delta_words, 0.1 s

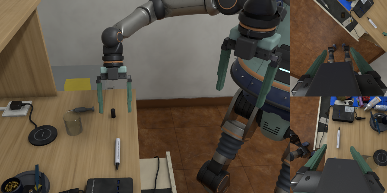R -97 558 679, 3 87 -49, -100 1 -5, 80. L 201 336 465, 0 100 0, -75 0 66, 80. Camera 697, 0 60 80, 100 0 0

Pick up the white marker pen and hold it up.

R down 6 near 2 ccw 1 L right 0
